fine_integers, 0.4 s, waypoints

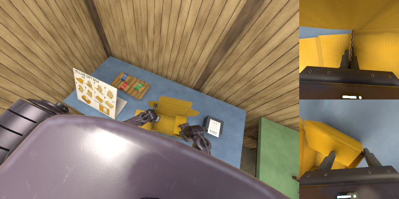R 352 -126 85, 16 12 -98, -76 -61 -20, 77. L 397 106 17, 27 -1 -96, -1 -100 0, 3. Base. Camera 110 24 878, 45 18 -88, 38 -93 0
35218,-12607,8491,-26663,12808,-1358,7683,39706,10627,1712,31080,-139,4255,258,0,0,0

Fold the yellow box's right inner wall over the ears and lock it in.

35454,-12285,7317,-27432,13245,-720,7619,39470,10656,983,31110,-350,4003,0,9,11,4
